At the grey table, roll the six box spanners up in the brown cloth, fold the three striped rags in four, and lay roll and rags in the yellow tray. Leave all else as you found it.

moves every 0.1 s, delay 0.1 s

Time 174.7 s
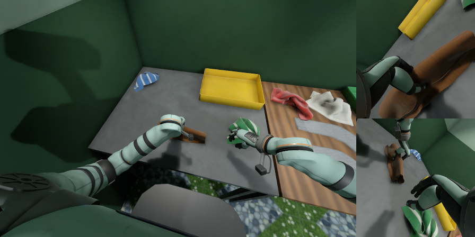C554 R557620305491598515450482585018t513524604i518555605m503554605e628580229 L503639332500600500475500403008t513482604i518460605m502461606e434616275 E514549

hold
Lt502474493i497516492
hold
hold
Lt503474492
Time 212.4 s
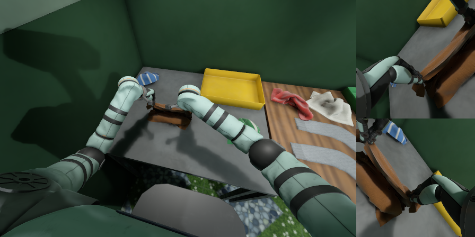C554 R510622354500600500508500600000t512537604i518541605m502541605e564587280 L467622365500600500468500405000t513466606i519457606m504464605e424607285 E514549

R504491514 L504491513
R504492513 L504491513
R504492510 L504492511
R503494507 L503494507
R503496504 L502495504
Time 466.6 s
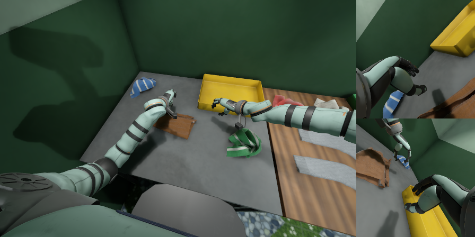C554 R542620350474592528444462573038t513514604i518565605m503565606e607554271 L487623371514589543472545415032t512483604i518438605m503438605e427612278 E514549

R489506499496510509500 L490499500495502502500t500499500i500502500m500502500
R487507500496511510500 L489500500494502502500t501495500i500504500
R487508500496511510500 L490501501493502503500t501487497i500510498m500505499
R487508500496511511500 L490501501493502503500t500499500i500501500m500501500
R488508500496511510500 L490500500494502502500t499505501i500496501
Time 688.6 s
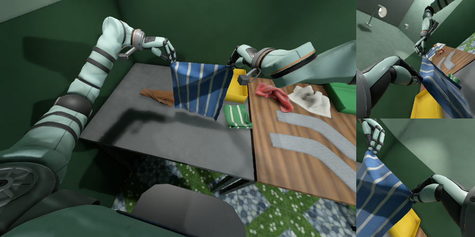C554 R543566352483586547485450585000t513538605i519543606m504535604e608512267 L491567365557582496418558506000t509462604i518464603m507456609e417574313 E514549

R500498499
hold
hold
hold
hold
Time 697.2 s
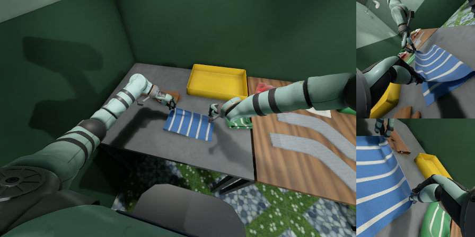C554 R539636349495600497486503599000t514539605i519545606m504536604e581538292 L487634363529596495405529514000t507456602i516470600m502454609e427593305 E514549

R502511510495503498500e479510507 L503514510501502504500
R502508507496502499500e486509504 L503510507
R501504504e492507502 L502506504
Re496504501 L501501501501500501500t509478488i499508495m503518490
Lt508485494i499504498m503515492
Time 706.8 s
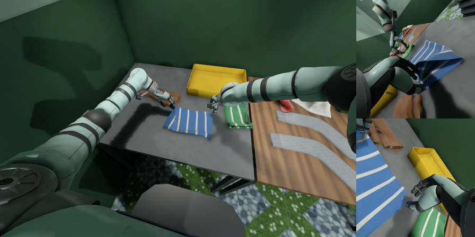C554 R542632358497600491493509599023t513522604i518556605m503557605e579538293 L481633368517598496404518520030t512482604i518430606m503448605e428588309 E514549

L500482498
L501486498
L501491498
L500495498
L500497498
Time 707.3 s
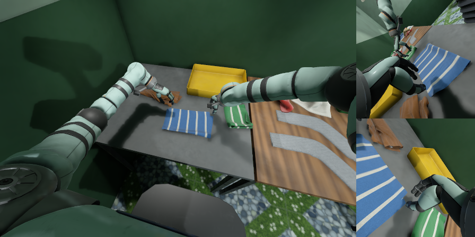C554 R542632358497600491493509599023t513522604i518556605m503557605e579538293 L481627368517598496404518520030t512482604i518430606m503448605e425587309 E514549

hold
hold
R494504502498504500500
R488510506495509499500
R484514509493512498500
R481516509492513498500
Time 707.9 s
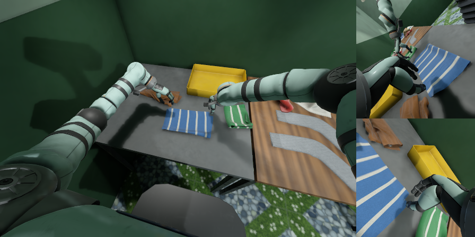C554 R539634360497599487500513599023t513522604i518556605m503557605e574541294 L481627368517598496404518520030t512482604i518430606m503448605e425587309 E514549

R485514506494510499500
R492513503497506500500
R497512500
R500511498
R502508497500500500500
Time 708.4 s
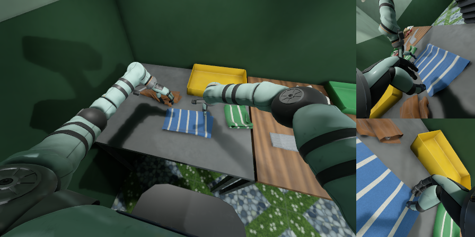C554 R533643363496597478515523596023t513522604i518556605m503557605e563556295 L481627367517598496404518520030t512482604i518430606m503448605e426587309 E514549

R503504497
R504501496
R505500494
R505499494
R506499494i500501501
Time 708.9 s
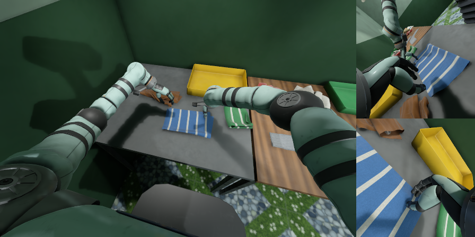C554 R534646362496597478515523596022t513522604i518556605m504557605e564557295 L481627368517598496404518520030t512482604i518430606m503448605e426587309 E514549

R505499494 L501498499
R504499494
R505499494i500502500
R505499494
R505499494
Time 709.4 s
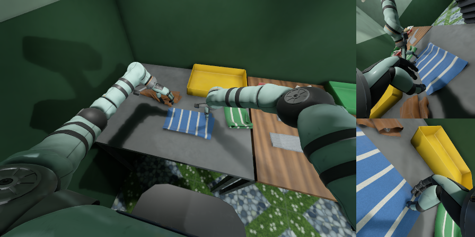C554 R536645360496597478515523596022t513522604i518556605m504557605e567554295 L481627368517598496404518521030t512482604i518430606m503448605e426587309 E514549

R504497494
R503492496
R502486497
R501483497i500499500
R501483498
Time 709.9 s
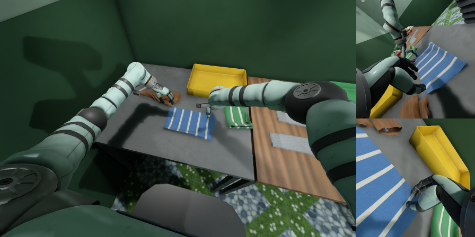C554 R537642358496597478515523596023t513522604i518557605m504557605e570548295 L481627368517598496404518520030t512482604i518430606m503448605e425586309 E514549

R501484499
R500487499
R500491498
R501496498
hold
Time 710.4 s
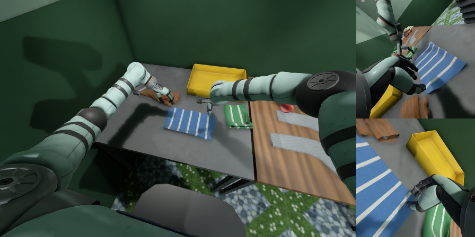C554 R537636358496597477515523596022t513522604i518557605m504557605e571545295 L481627368517598496404518520030t512482604i518430606m503448605e425587309 E514549

hold
R502500498502496500500t500497500i500503500m500503500
R503501497504492500500t500495500i500505500m500505500
R504502497506489501500i500505500
R506503497507487501500
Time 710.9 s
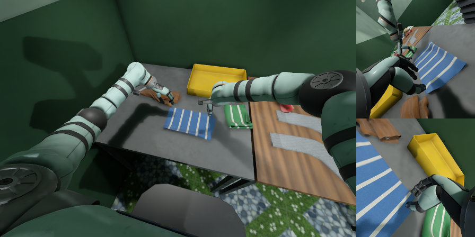C554 R538637358498598480509520598027t512519604i518559605m503559605e572544294 L481627368517598496404518520030t512482604i518430606m503448605e425586309 E514549

R507504496507486501500
R506504497507486501500
R506503497507486501500
R506503496506485501500
R506504496506486501500
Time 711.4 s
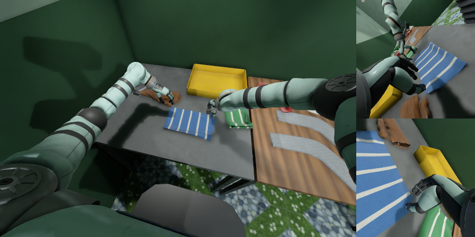C554 R541640357500600494480506598032t512517604i518562605m503562605e582546292 L481627368517598496404518520030t512482604i518430606m503448605e425587309 E514549

R505504496506487501500
R504505497505491500500
R503507497503495500500
R501508498
R500509498
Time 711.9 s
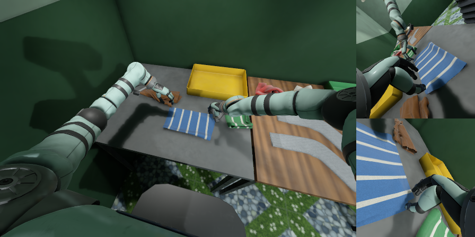C554 R543643357499600502463498593032t512517604i518562605m503562605e587551290 L481626368517598496404518520030t512482604i518430606m503448605e425587309 E514549

R500507498
R500505499
hold
hold
hold
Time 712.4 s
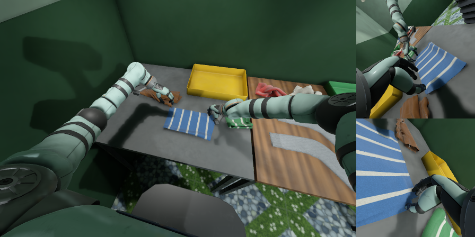C554 R543646357499600502463498593033t512516604i518562605m503562605e586554290 L481626368517598496404518521030t512482604i518430606m503448605e425587309 E514549

Ri500494500m500494500
Ri501491501m500488499
Ri501491500m500487497
Ri500490499m500487496
R501501498i499488497m500487495
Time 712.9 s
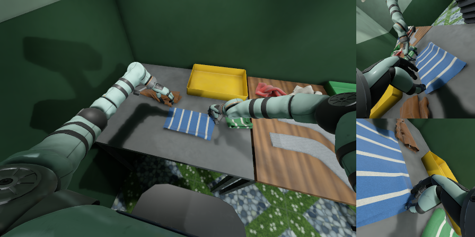C554 R543646357499600502463498593023t512516604i519554606m503550603e586554290 L481627368517598496404518521030t512482604i518430606m503448605e426586310 E514549

Ri499489497
Ri499493498
hold
hold
hold
R500498498 L503498498t501503500i500506500m500488500
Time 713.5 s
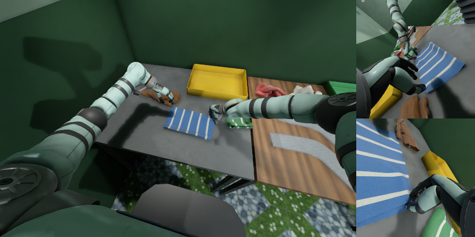C554 R543646357499600502463498593011t512517604i517542603m503539599e586554290 L481627368517598496404518520030t512482604i518430606m503448605e426587310 E514549

R500494498 L506497497t501506500i500502500m500485500
R501488499 L510495494
R502482498 L514493492t500504500i500499500
R506479494502501501500 L519493490
R510477491503501501500 L523494488500501501500
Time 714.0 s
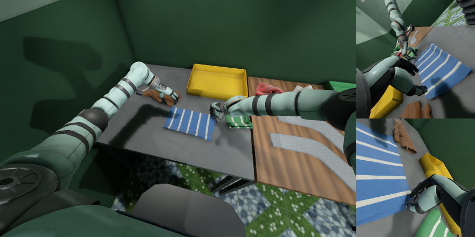C554 R544641357499600503463497593011t513517604i517542603m503539599e588551290 L486625365517598496404518520042t513488604i518433606m503433605e426587309 E514549

R518476487504502501500 L528496486501501502500
R525475483505503502500 L532497484501501502500
R529475480507504503500e539495472 L534498482500501503500
R531475479507505503500e538497468 L535499482501501503500
R532478478507505503500e535499466 L535501483501502503500
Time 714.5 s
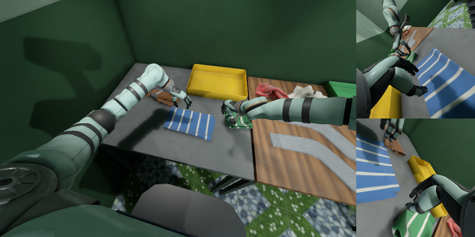C554 R556628349496599513469486594011t513517604i517542603m503539599e606547279 L503624358512599497403513522043t513488604i518433606m503433605e431589309 E514549

R532481478507504502500e532500464 L534504483501502503500
R533484477507505502500e529502462 L535509484501502504500
R534487476507505502500 L535513484502502504500
R535489475506505502500 L535515484502502504500
R534489476506505501500 L535515484502502505500
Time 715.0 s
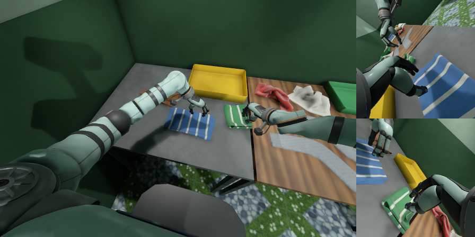C554 R575619338494596527478472594011t513517604i517542603m503539599e624547258 L523630349505600499404505527043t513488604i518433606m503433605e444590310 E514549

R531490478506505501500 L532514486502501505500
R527492480505504501500 L527513488501501504500
R519494486504503501500 L519509491501501502500
R511495491 L512505494501501501500
R505497495501501500500 L505501497
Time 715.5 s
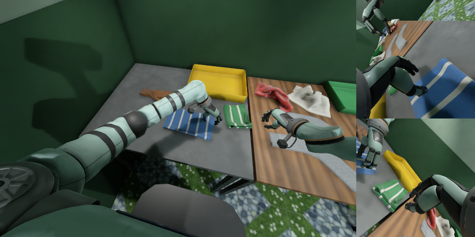C554 R589615328494593537486463592011t513517604i517542603m503539599e632547238 L538638344497600500404497529043t513488604i518433606m503433605e459590308 E514549

hold
hold
R499498500
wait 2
R498498500 L498498500
L497499500
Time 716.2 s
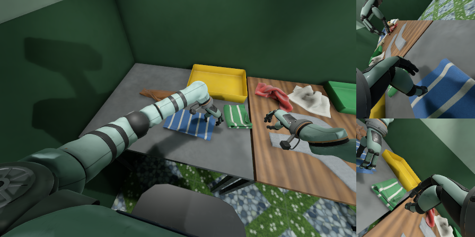C554 R591614328495593537487463592011t513517604i517542603m503539599e632547236 L539638343497600501404497529043t513488604i518433606m503433605e461590308 E514549

R498498500
hold
hold
L500501500
L501506500
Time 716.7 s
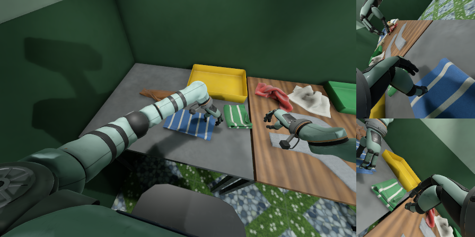C554 R590614328495593537487463592011t513517604i517542603m503539599e632547236 L538638344497600501404497529043t513488604i518433606m503433605e461590308 E514549

L501510500
L501513501
L500513500
L500511499
L499506499
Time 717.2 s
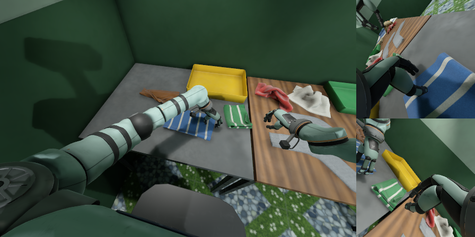C554 R590614328495593537487463592011t513517604i517542603m503539599e632547236 L539645344497600501404497529043t513488604i518433606m503433605e464590307 E514549

L499502499
hold
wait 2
L498500500t500494500i500505500m500505500
L497500500
L496500500
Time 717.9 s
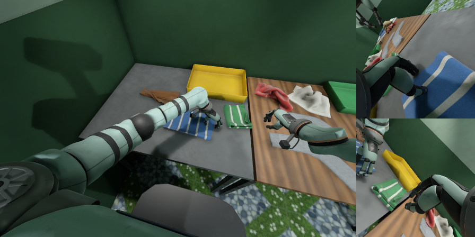C554 R590614328495593537487463592011t513517604i517542603m503539599e632547237 L540647345498600501404497529039t513486604i518434606m503435605e466590306 E514549

L496500500t500496500i500506500m500505500
L496500500t500496500
L496500500i500506500m500505500
L496500500t500496500i500507499m500505500
L496500500t500496500m500505500
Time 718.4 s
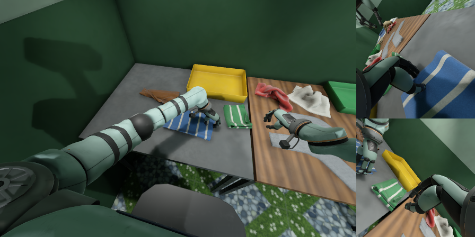C554 R590614328495593537487463592011t513517604i517542603m503539599e632547237 L539647345498600501404498529028t513481604i518438606m504441605e465590306 E514549

L496500500t500496500i500506500m500505500
Lt500496500i500504500m500505500
L497500499t499496500i500504500m500505500
L497500499i500506500m500505500
L497500500t500495500m500505500
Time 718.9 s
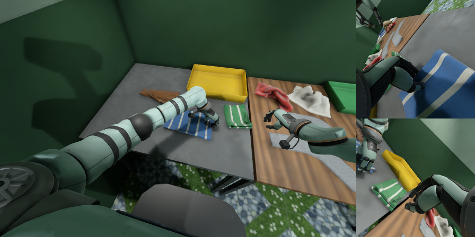C554 R590614328495593537487463592011t513517604i517542603m503539599e632547237 L538647345497600501404497529016t513476605i518446605m504449605e464591306 E514549

L497500500t500495500i500505500m500505500
Lt500495500i500506500m500505500
L498500499t500494500i500506500m500505500
Lt500498500i500506500m500506500
Lt500499499i500507498m500506499
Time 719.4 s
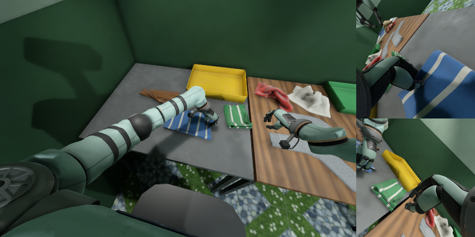C554 R591614328495593537487463592011t513517604i517542603m503539599e632547237 L537647345497600501404497529005t513473605i518454606m503456606e464591307 E514549

Li500508498m500506499
Lt500488497i499507498m500503498
Lt502474491i498513494m501506496
Lt504463483i497520489m501510493
Lt505461480i497522487m501512492
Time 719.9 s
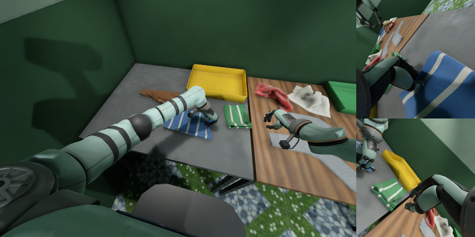C554 R590614328495593537487463592011t513517604i517542603m503539599e632547237 L537647345497600501404497529003t513474605i518458606m503458606e463591307 E514549

hold
Lt504463480
L498501499
L497499499
L497496499
L497493499
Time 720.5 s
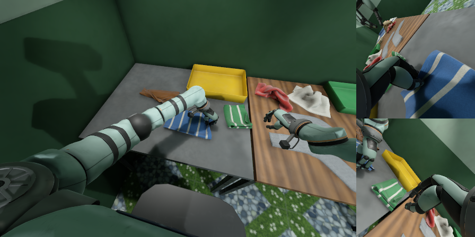C554 R590614328495593537487463592011t513517604i517542603m503539599e632547237 L537646346497600501404497529001t514472605i518458605m504459605e463591307 E514549

L496489499
L495486500
L494484501
L494483501
L494483501
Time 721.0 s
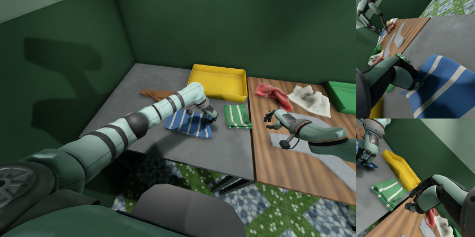C554 R590614328495593537487463592011t513517604i517542603m503539599e632547236 L535641346497600501404497529000t514471605i518458605m504459605e460590308 E514549

L493483501
L494486500
L495490500
L497494500
hold
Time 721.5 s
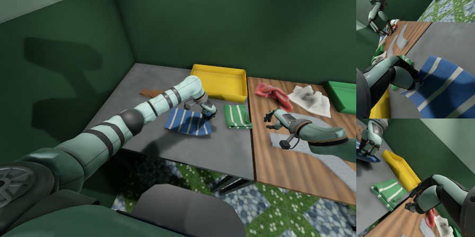C554 R590614328495593537487463592011t513517604i517542603m503539599e632547236 L533633346497600501404497529000t514471605i518458605m504459605e456589310 E514549

hold
hold
hold
L496496500
L493493501500500498500
L488488502499500496500
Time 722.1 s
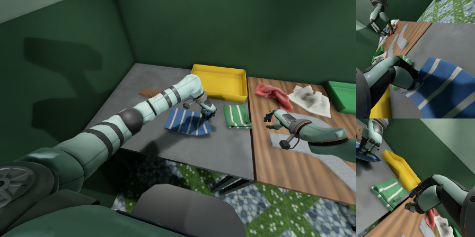C554 R590614328495593537487463592011t513517604i517542603m503539599e632547236 L532632347497600501404497529000t514471605i518458605m504459605e455589310 E514549

L484485504498500495500
L480484505498500494500
L478484506498500493500
L476487507497499492500
L474490507497499492500
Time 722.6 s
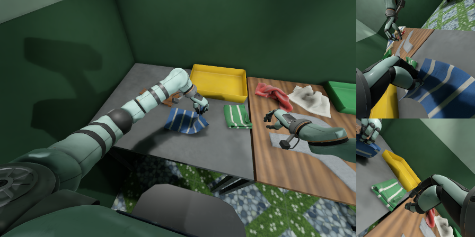C554 R590614328495593537487463592011t513517604i517542603m503539599e632547236 L522625350509600498405509529000t514471605i518458605m504459605e446589311 E514549

L473493508498499492500
L473497508497499492500
L473501507497499491500
L473504507497499491500
L474507507497499492500
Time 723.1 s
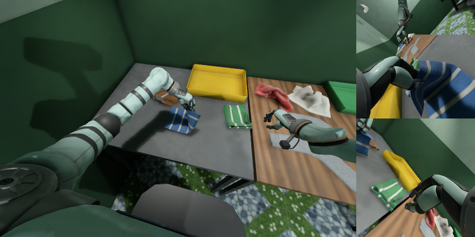C554 R591614328495593537487463592011t513517604i517542603m503539599e633547236 L508624354525596493407526526000t514471605i518458605m504459605e435592308 E514549

L475510507498499492500
L478513506498499492500
L480516505498499492500
L482516504498499493500
L485515503498499494500
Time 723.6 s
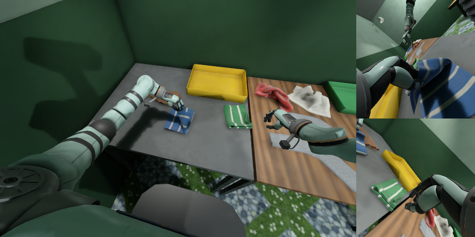C554 R591614328495593537487463592011t513517604i517542603m503539599e633547236 L497631358541591489412542523000t514471605i518458605m504459605e431596304 E514549

L489511502499499496500
L493506500500499498500
L496502499
hold
hold
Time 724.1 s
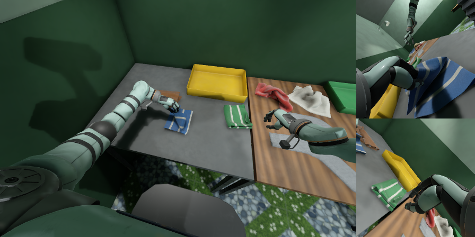C554 R591614328495593537487463592011t513517604i517542603m503539599e633547236 L492636359546588489414547521000t514471605i518458605m504459605e431597303 E514549

hold
hold
R492501501499500503500t500505500i500506502m500508505
R483503503497500506500t500511500m500509506
R473505505496500509500t500509500e495506519
R464507507495500513500t500507500e493511523
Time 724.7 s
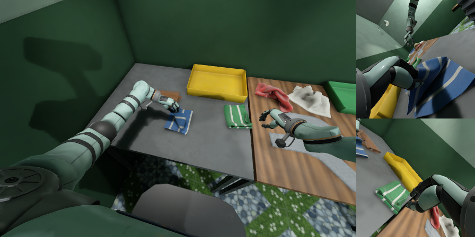C554 R585616329489593534489465593011t513523604i517547605m503546604e632548239 L492636359545588489414547521000t514471605i518458605m504459605e431597304 E514549

R461509508494499514500t500506500e491515525
R460509508494499515500t500506498i500498499m500499499e490516524
R460509507494500515500t500502500i500500501m500501500e489518523
R460509507494500515500t500503499i500499500m500499500e487520523
R460510508495500515500t501509497i500495498m500497499e485522522
